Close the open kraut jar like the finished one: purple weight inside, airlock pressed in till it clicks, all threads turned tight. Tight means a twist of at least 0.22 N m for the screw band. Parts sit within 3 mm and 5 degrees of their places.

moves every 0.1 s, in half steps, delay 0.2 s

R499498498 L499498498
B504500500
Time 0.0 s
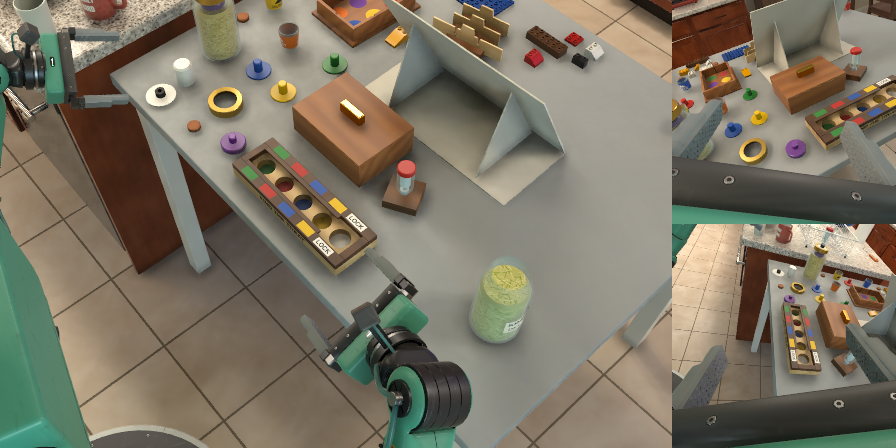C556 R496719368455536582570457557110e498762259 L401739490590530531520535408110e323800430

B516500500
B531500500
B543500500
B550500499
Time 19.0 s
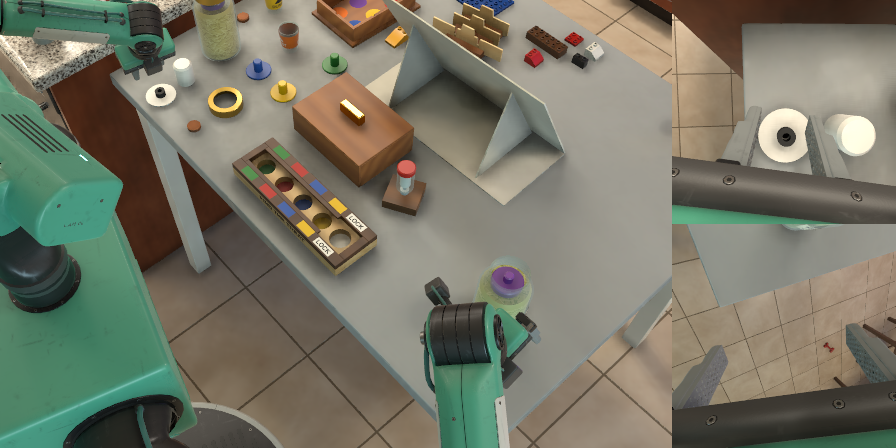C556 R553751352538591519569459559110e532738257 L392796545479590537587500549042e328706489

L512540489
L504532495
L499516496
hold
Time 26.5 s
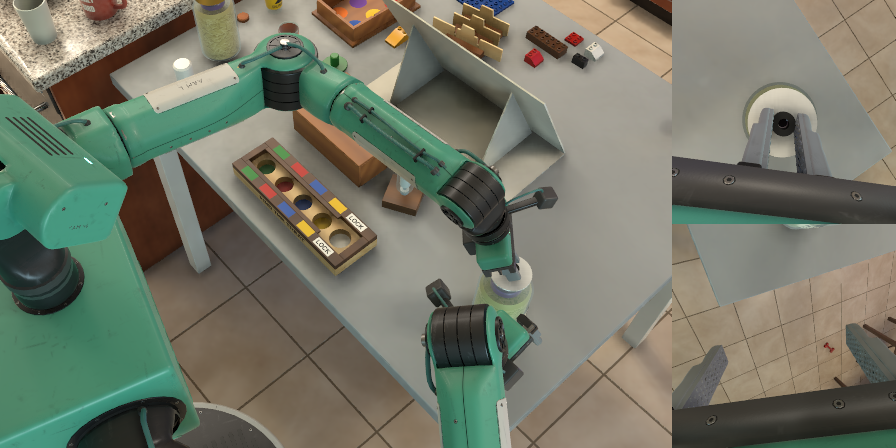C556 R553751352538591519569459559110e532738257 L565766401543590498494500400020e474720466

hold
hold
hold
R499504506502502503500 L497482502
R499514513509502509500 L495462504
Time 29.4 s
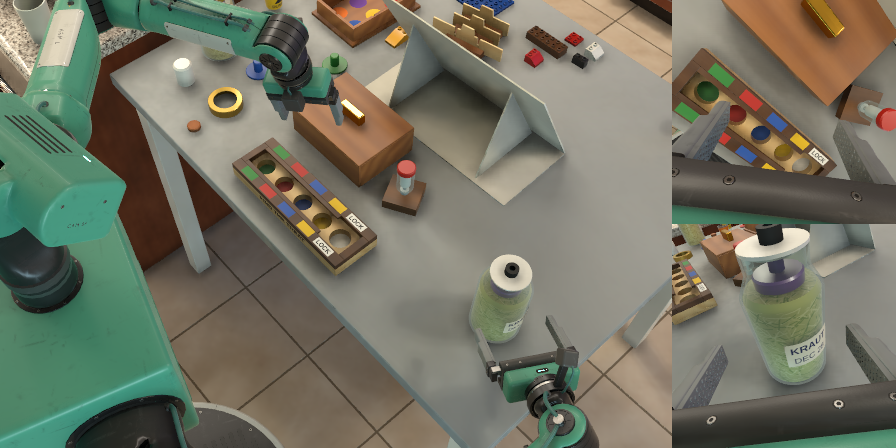C556 R567786386482531593598500519110e512780268 L483768484519597513595485473097e386720511

L422528573492462506500
L424528570491462504500
L428532567492462503500
L429534566494464505500
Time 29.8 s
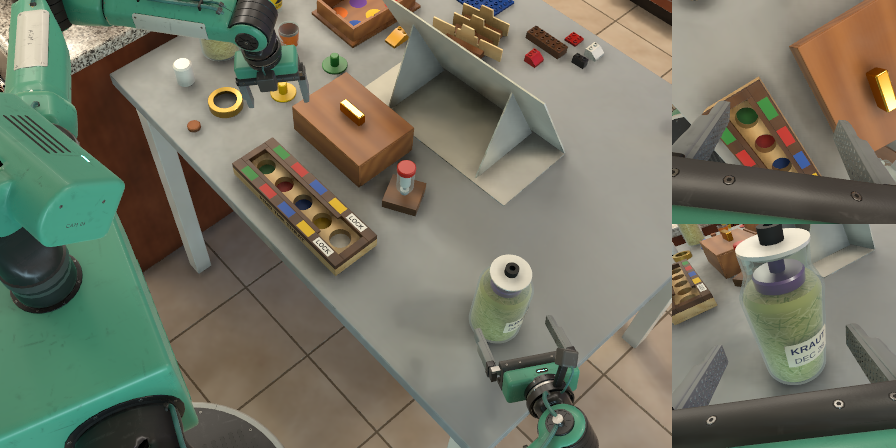C556 R567786386482531593598500519110e512780268 L467773500512599511599488501097e368718509

L431536565494464505500
L433540561494462505500
L435544560494462505500
L438546557492462503500
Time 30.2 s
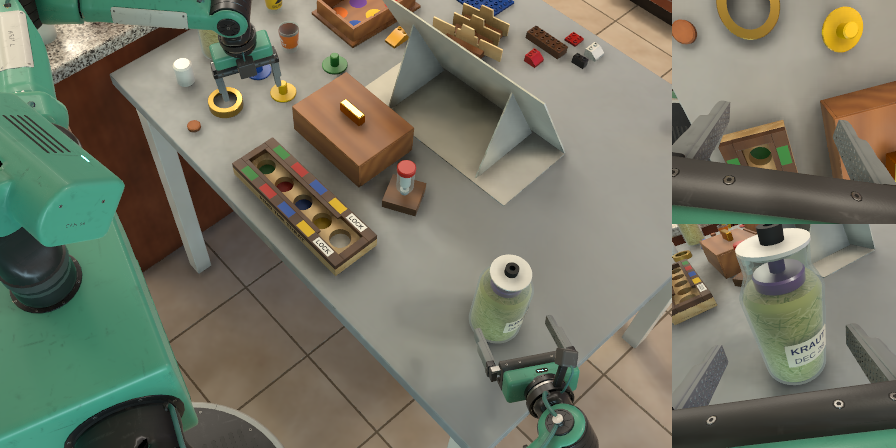C556 R567786386482531593598500519110e512780268 L450782517506600507595492532097e356715505

L441546552492464503500
L446546549494466505500
L458536538495474504500
L470528527497482502500
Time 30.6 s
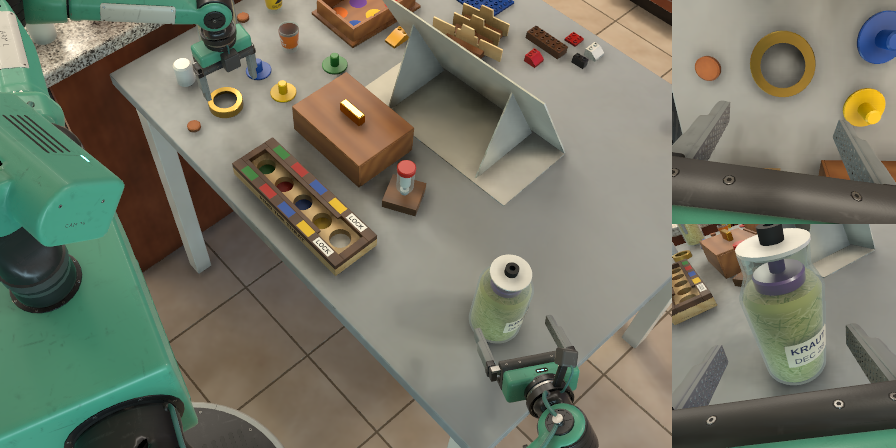C556 R566786386482531593598500519110e512780268 L438793529502600502583497556097e350714503

L482514513498490501500
L492504503
hold
hold
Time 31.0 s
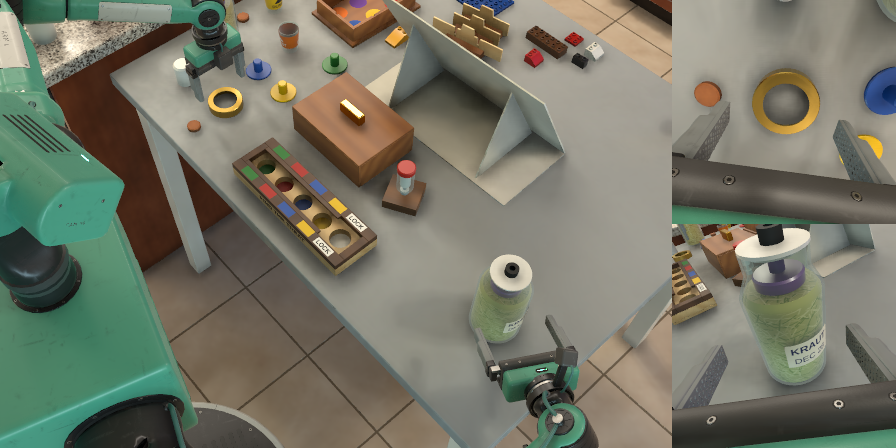C556 R566786386482531593598500519110e512780268 L432798534500600500575500566097e349713503

L502516499
L503534498
L505542496
L503538498
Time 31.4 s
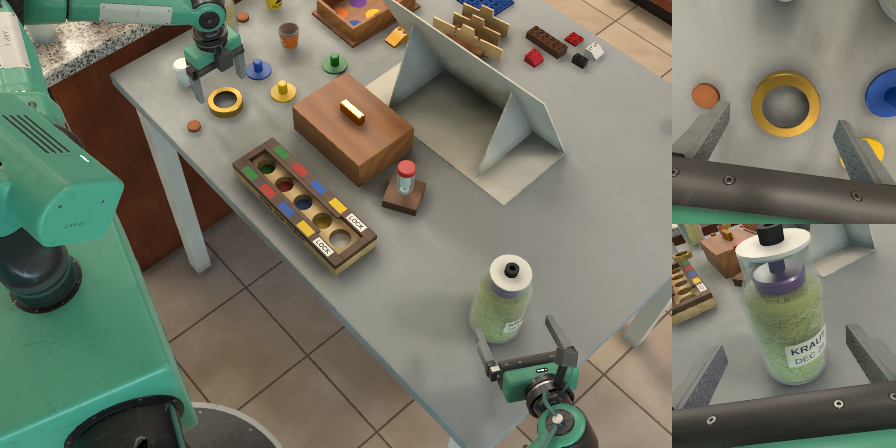C556 R566786386482531593598500519110e512780268 L432799534500600500575500566097e349714503

L500534497
L498526497
L499514498
hold
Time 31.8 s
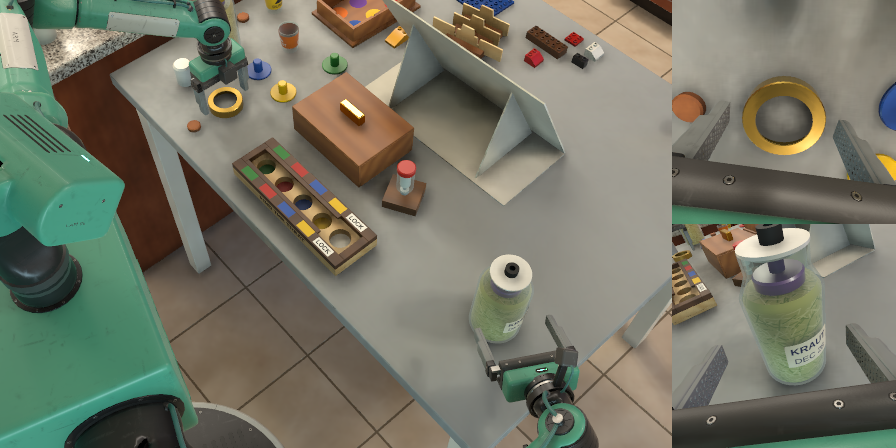C556 R567786386482531593598500519110e512780268 L433808534500600500575500566097e353716504

hold
hold
L499496496500500500460
L499498496500500500460
L499498498500500500460
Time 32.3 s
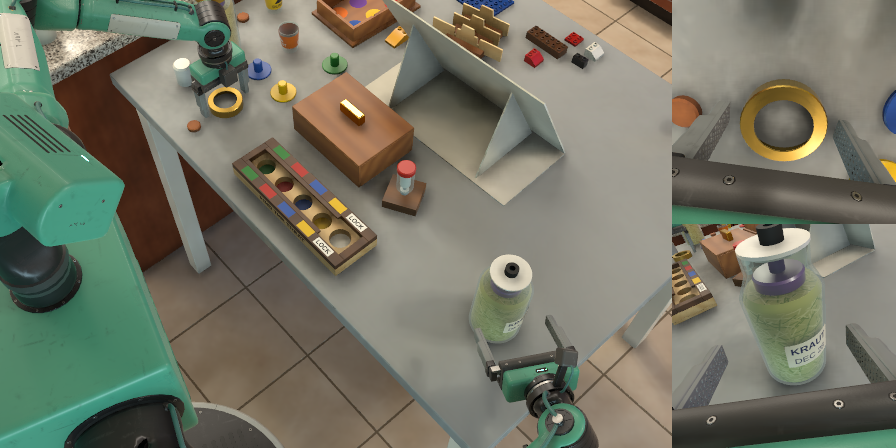C556 R566786386482531593598500519110e512780268 L433810534500600500575500566097e353716504

L499498498500500500490
R499502508 L501486494500498500490
R498506524 L505466489500498500490
R494510539 L517448475500490500500
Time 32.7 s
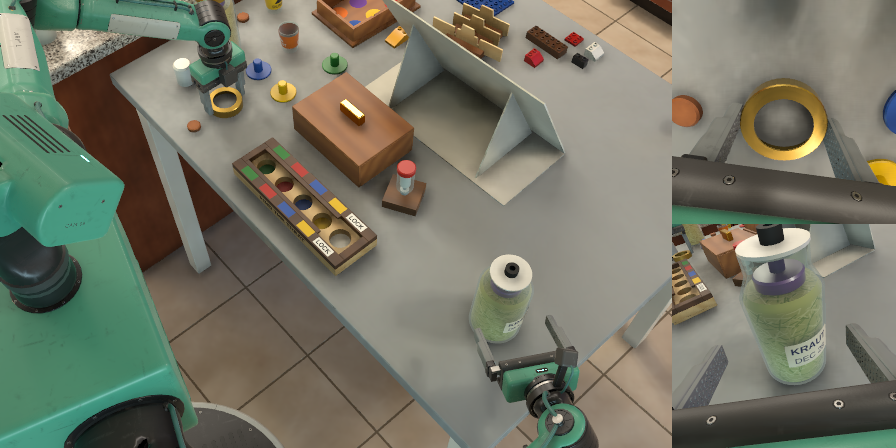C556 R566786386482531593598500519110e512780268 L433810534500600500575500566075e353716504

R492514547 L532440452500478500500
R492516550 L547440432500470500500
R492514547 L556446420500468500500
R492512540 L558452416500466500500
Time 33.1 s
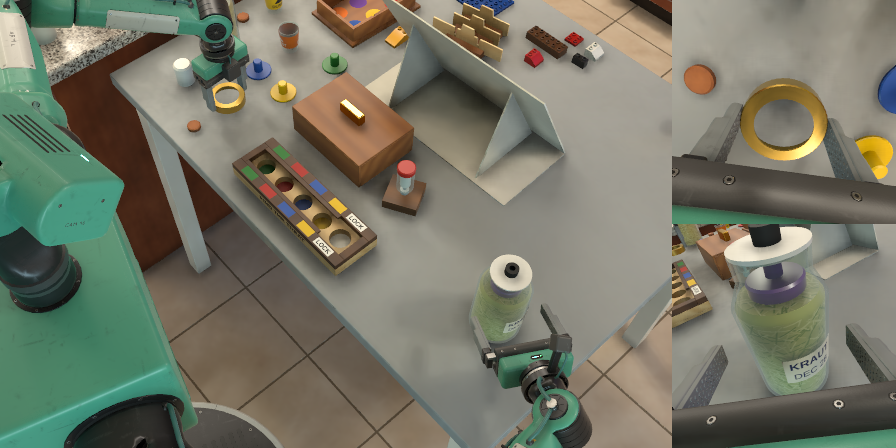C556 R566788394482531593598500519110e513782274 L437801529500600500570500572075e352715504

R492510533 L558454416500464500500
R494506522500500500460 L558452413500464500500e547510518
R497502507500500500460 L558454416500464500500e555508517
R499500498500500500460 L559456418500462500500
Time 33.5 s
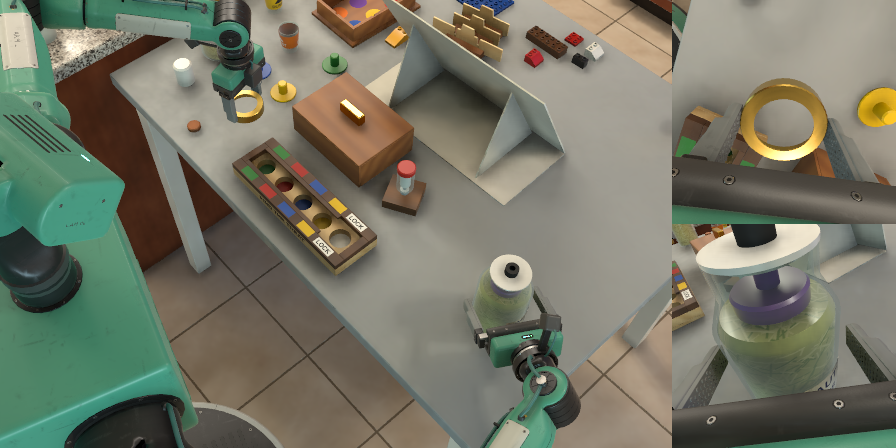C556 R564791402482531593598500519110e514783281 L447792514500600500553500585075e357717506

R498498497500500500490 L559460418500462500500
R498498497500500500490 L562460418500462500500
R498498497500500500490 L566462418500460500500
L567466419500462500500
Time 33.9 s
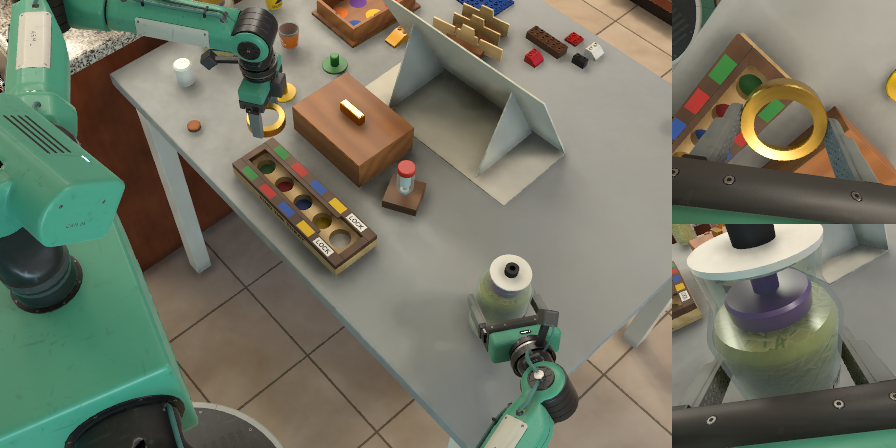C556 R564792404482531593598500519090e514783282 L460783497500600500528500596075e369719509

L569468418500462500500e601506506
L572468418500462500500
L575468419500462500500
L576472420500464500500
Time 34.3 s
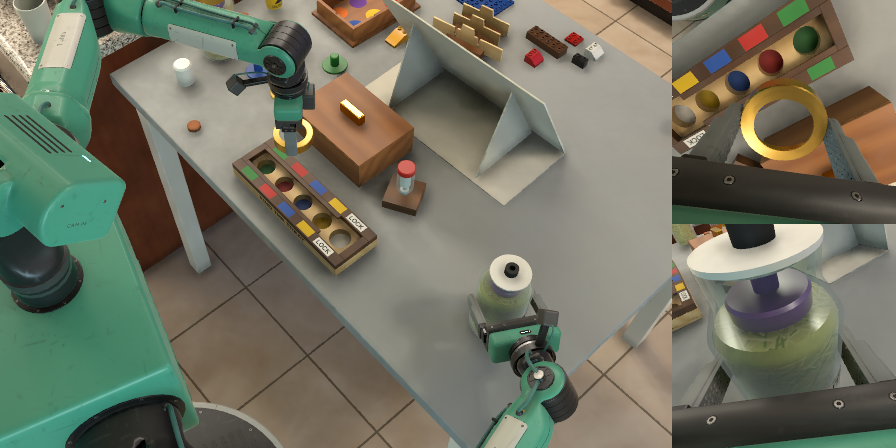C556 R564792404482531593598500519090e514783282 L476775478500600500497500600075e388722511

L577474422500464497500
L580476423500464497500e612500474
L580478423502466499500e614496467
L581480424500468500500e609496460
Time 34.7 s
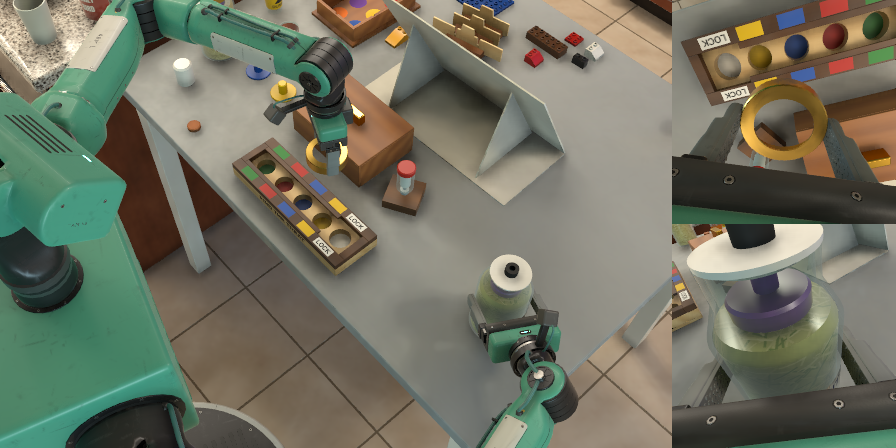C556 R564792404482531593598500519090e514783282 L492769462500600500470500595075e412723509

L580482427499468498500e605496454
L583482427500466497500
L582486426502466499500
L585484426502466499500
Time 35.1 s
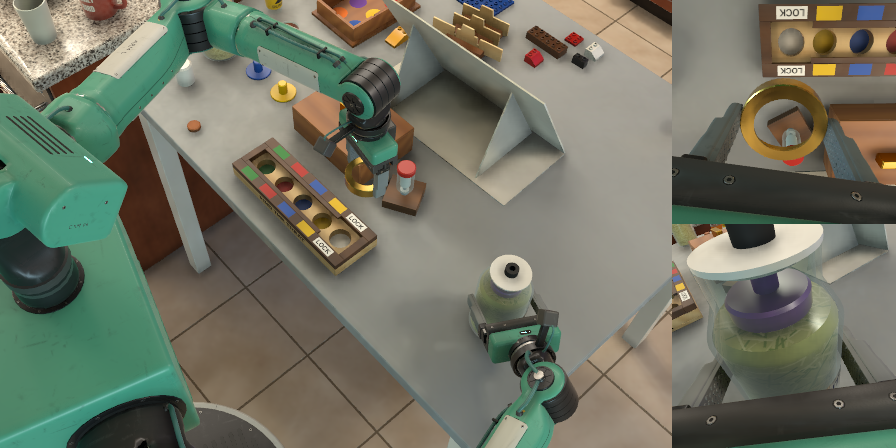C556 R564792404482531593598500519090e514784282 L507766448499600500450500587075e435722501

L584484429500466497500
L584484429500464497500
L584486429499464498500
L584486429499466498500e575484419
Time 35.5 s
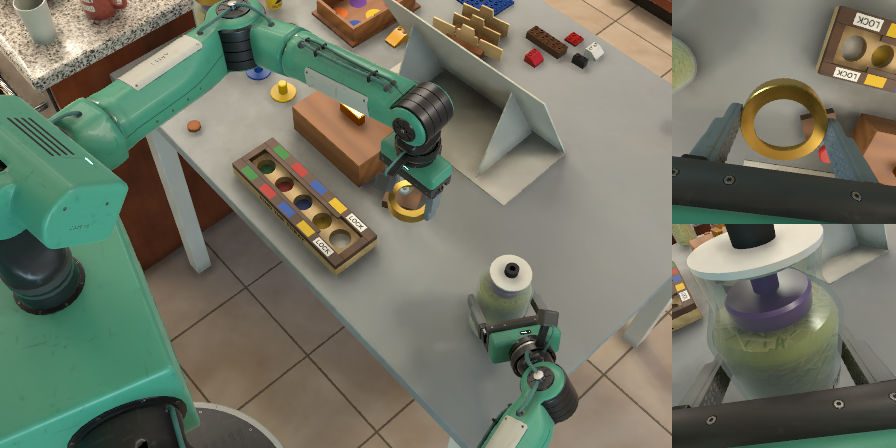C556 R564792404482531593598500519090e514784282 L528762431499600500428499569075e455721488

Re496500508 L584486429500464497500
L583484430500464497500
L584484429500464497500
L573494440500468497500
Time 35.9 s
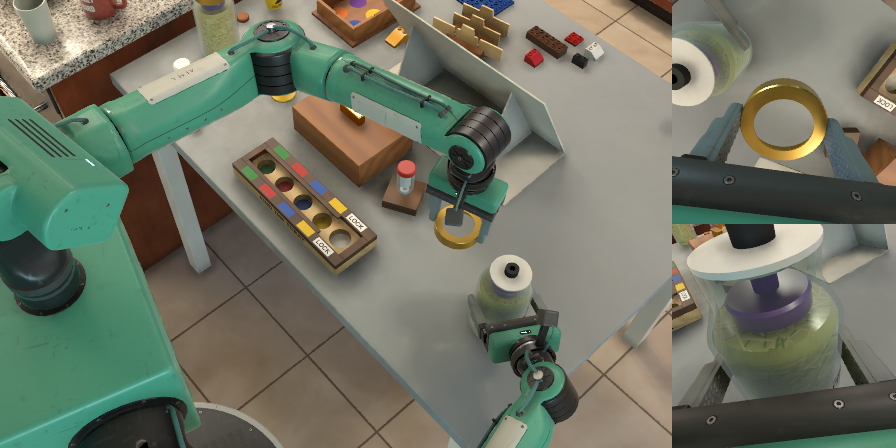C556 R564792404482531593598500519090e514784282 L546760416499600500412499548075e471718470

L556504455500476497500
L536518471500484497500
L518528487
L505524496
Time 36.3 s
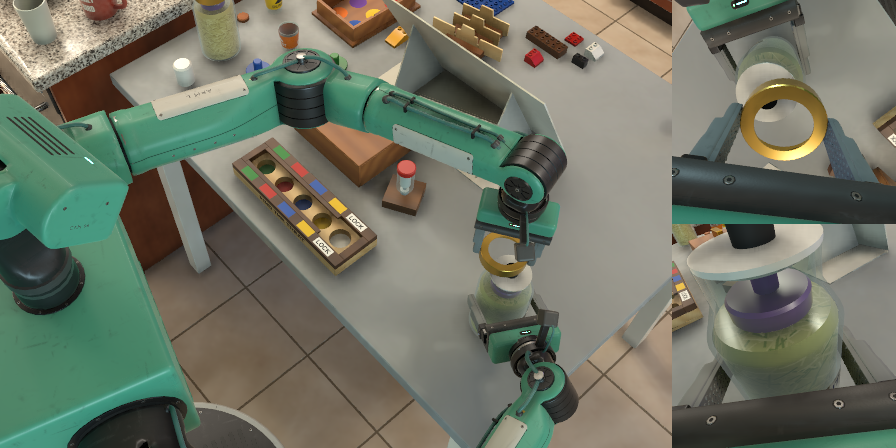C556 R564792404482531593598500519090e514784282 L561759403499600500404499527075e482715451

L498512501
hold
hold
hold
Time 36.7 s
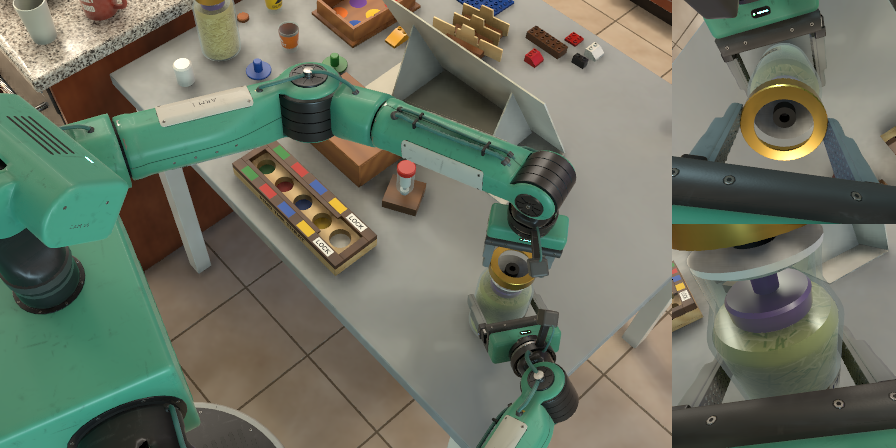C556 R564792404482531593598500519090e514784282 L564764401500600500403500524075e484718448

hold
hold
L495498504
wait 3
L497504500
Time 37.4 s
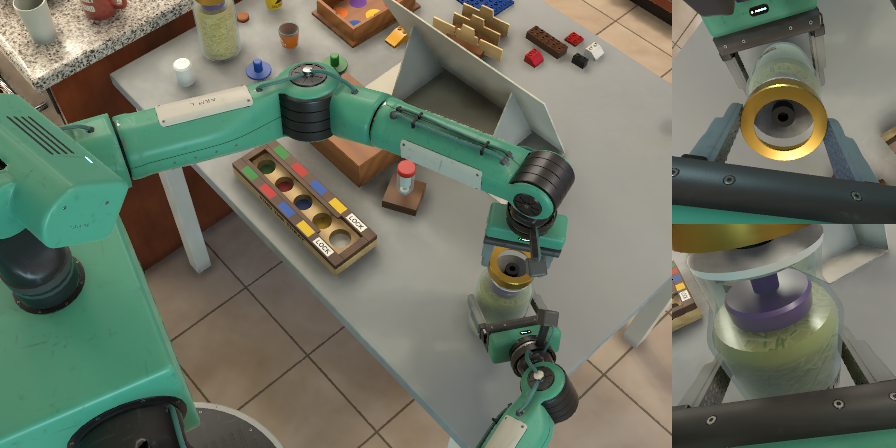C556 R564792404482531593598500519090e514784282 L564764401500600500403500524075e483718448

L498508497
L498510497
L497508500
L496510501
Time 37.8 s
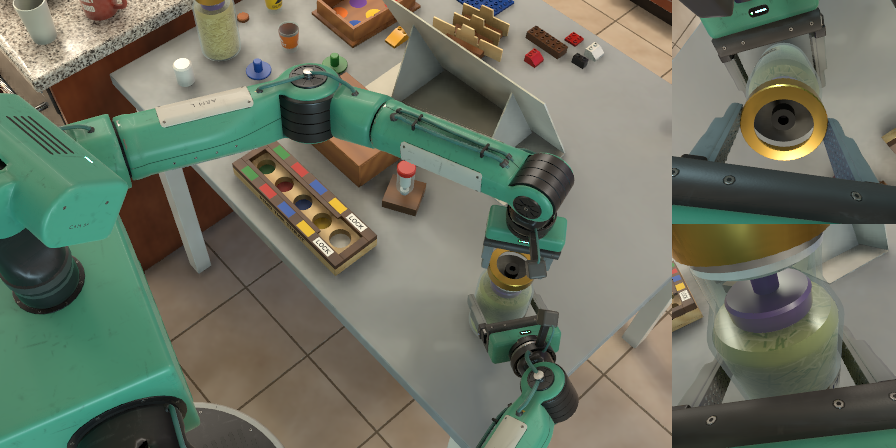C556 R564792404482531593598500519090e514784282 L564765401500600500403500524075e484718448

L496508501
L497504500
hold
hold
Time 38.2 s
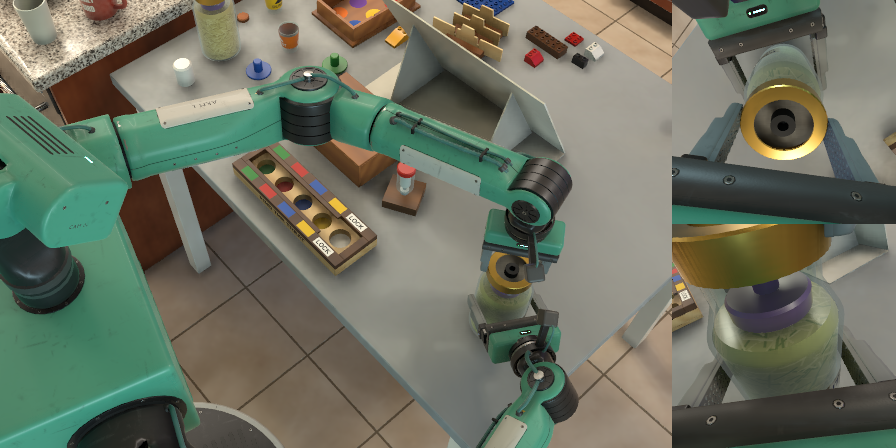C556 R564792404482531593598500519090e514784282 L564767401500600500403500524075e483720448

hold
L496504501
L496510501500504500500
L497508502500524500500
L497504502500552500500
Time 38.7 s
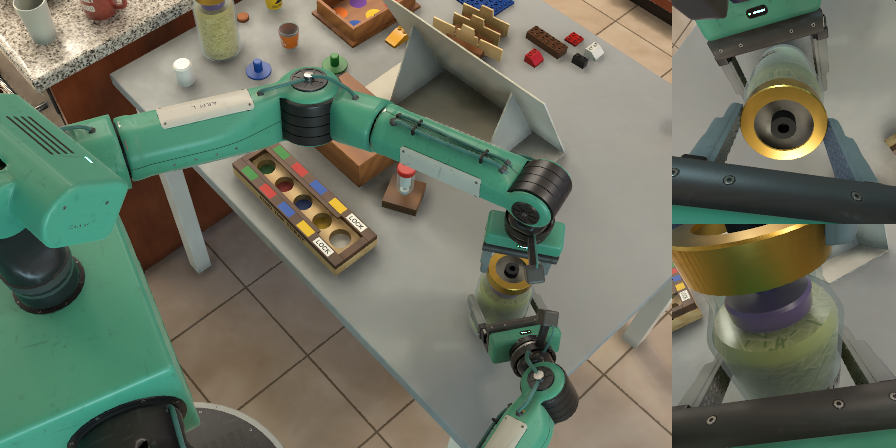C556 R564792404482531593598500519090e514784282 L564768401500600500403500524075e483720448

L498504501501578502500e503496493
L498504501501596502500
L498504501500606503500
L497504502500610503500e500494497
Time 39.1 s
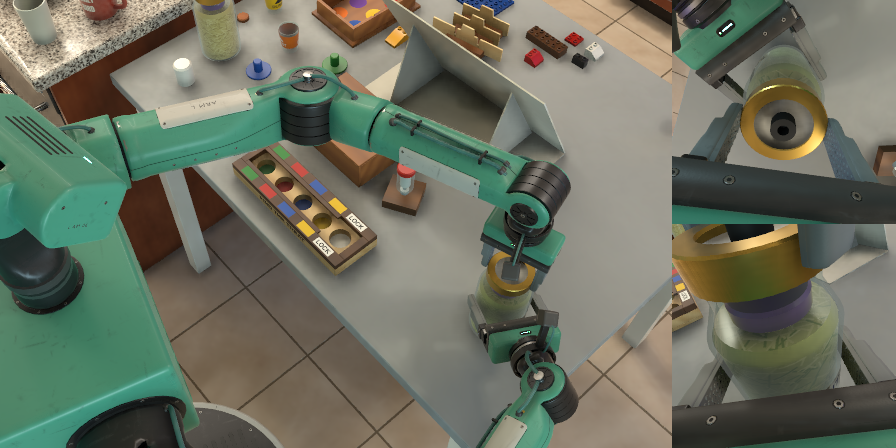C556 R564792404482531593598500519090e514784282 L564769400500600500416500555075e483720448

L498504501501608502500
L498504501501608502500
L498504501501608502500
L498504501500606500500e502496496
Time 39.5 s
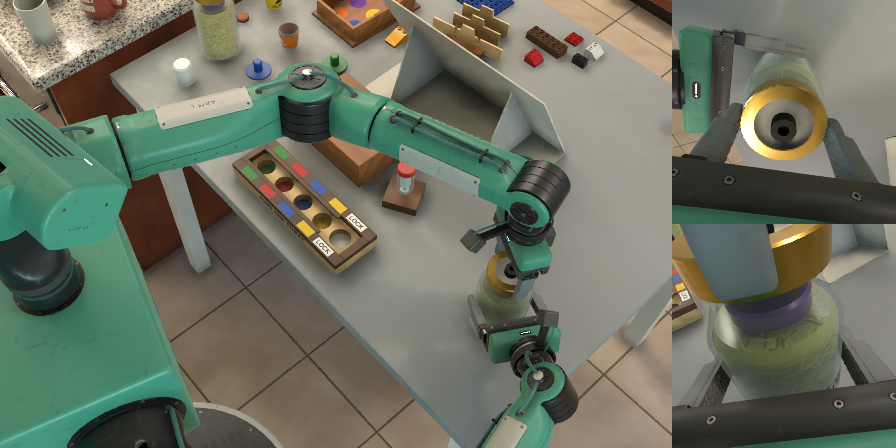C556 R564792404482531593598500519090e514784282 L564769400500600499488501599075e483719448

L498504501500608500500
L498504501500610500500
L498504501501608502500
L497504500501608502500e501496494
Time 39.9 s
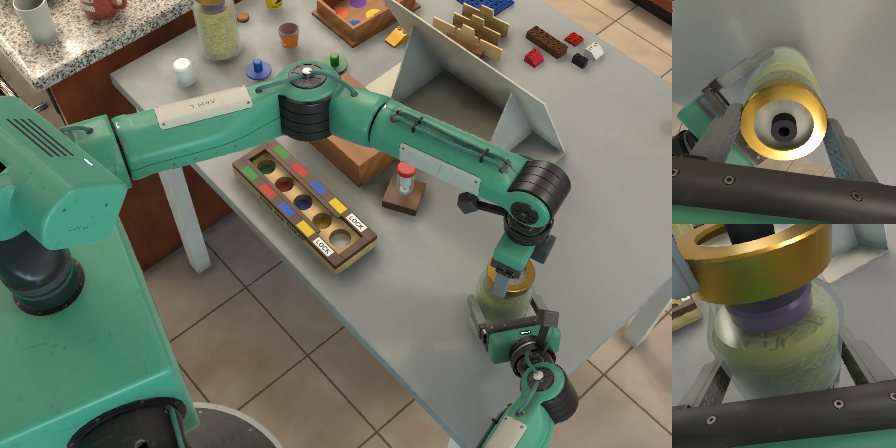C556 R564792404482531593598500519090e514784282 L564769401500600499561501579075e483718448

L497504500500608500500
L497504500500608500500
L497504500500608500500
L497504500501608502500e501498494
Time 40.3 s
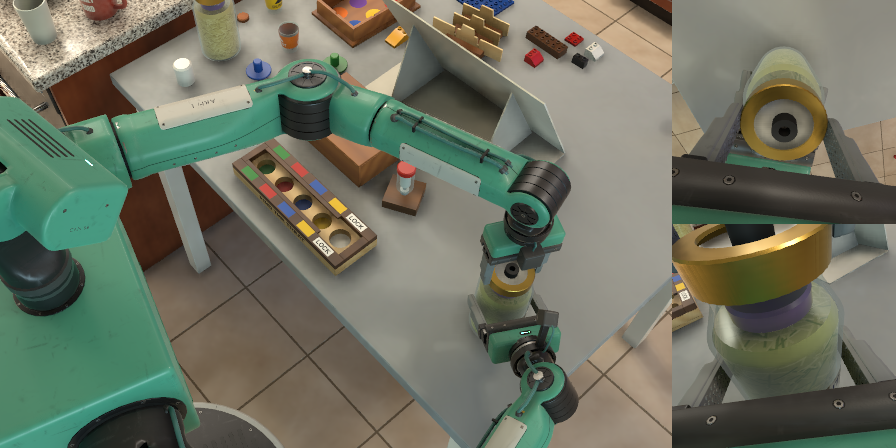C556 R564792404482531593598500519090e514785282 L564769401500600500599500513075e483717449

L497504500501608502500
L497504500501608502500
L496504501500608503500
L496504501500610503500e504500492
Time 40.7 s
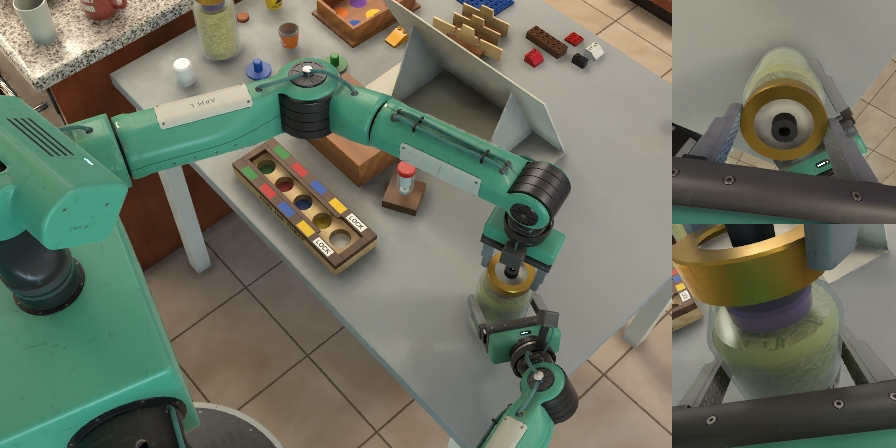C556 R564792404482531593598500519090e514784282 L564769401501600500580500441075e483717449

L496504501501608502500
L496504501501604502500
L496504501501592502500
L497504502501570502500e503498493
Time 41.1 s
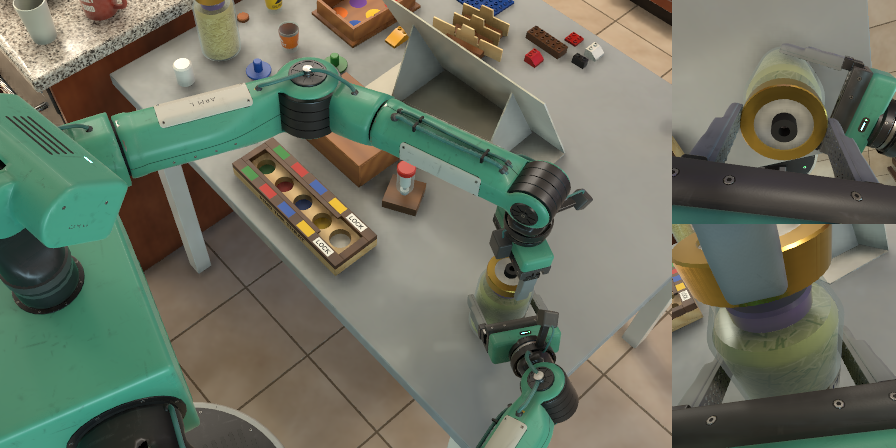C556 R564792404482531593598500519090e514784282 L564769400501600499515499401075e483716449

L496504501501542502500
hold
hold
hold
